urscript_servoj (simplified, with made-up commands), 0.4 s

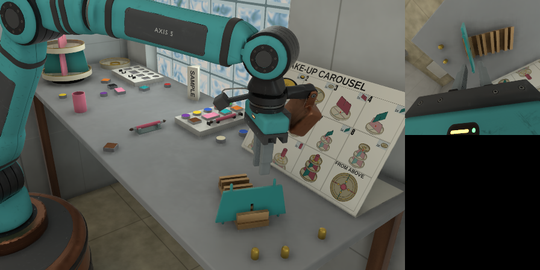R joints 82 26 72 0 82 -37, 176 -842 138, 1 1 -100, 71 70 1, 24. Base. Camera -443 -1094 516, 76 48 -43, 54 -84 0
servoj([1.4370, 0.4469, 1.2606, 0.0077, 1.4391, -0.6456])
rq_move(199)
set_base([0.000, 0.000, 0.0000])

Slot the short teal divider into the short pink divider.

servoj([1.4411, 0.4592, 1.2538, 0.0038, 1.4300, -0.6445])
set_base([0.000, 0.000, 0.0001])
